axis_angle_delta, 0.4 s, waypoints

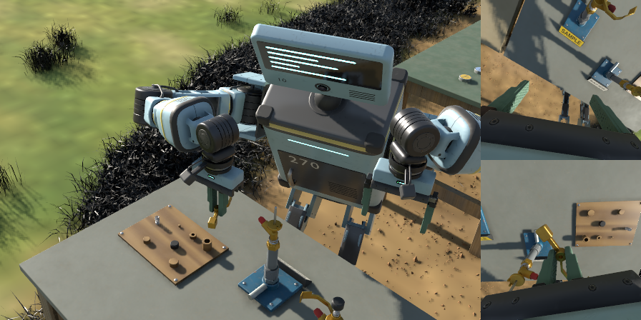R 500 -131 1069, 1 0 -100, -15 -99 0, 16. L 460 258 1165, 0 0 -100, 0 -100 0, 110. Base. Camera 1371 334 1914, -74 -35 -58, -43 90 2

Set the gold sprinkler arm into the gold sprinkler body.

right position: -3.4 10.9 5.1; rotation: -0.01 0.00 1.00 27.5; gripper: 0.1
left position: 0.0 0.0 0.0
